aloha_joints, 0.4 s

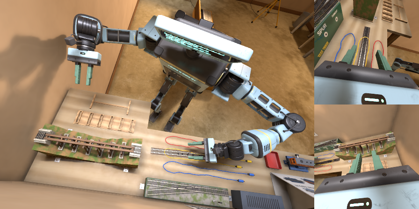R joints 106 62 -34 115 -98 79 20, 557 -293 315, 72 39 -58, 47 -88 -1, 30. L joints 133 85 -113 125 -58 31 -46, 464 256 78, 38 -74 -56, -89 -46 1, 58. Torso joints 328. Base. Camera 748 87 837, -47 -14 -87, -52 84 15
[2.325, 1.483, -1.971, 2.178, -1.018, 0.541, -0.805, 0.53, 1.852, 1.090, -0.593, 2.006, -1.718, 1.382, 0.346, 0.28, 0.328, 0.000, 0.000, 0.000]

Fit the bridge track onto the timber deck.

[2.290, 1.399, -2.103, 2.118, -1.030, 0.425, -0.880, 0.53, 1.849, 1.091, -0.593, 2.007, -1.719, 1.380, 0.346, 0.28, 0.328, 0.000, 0.000, 0.000]
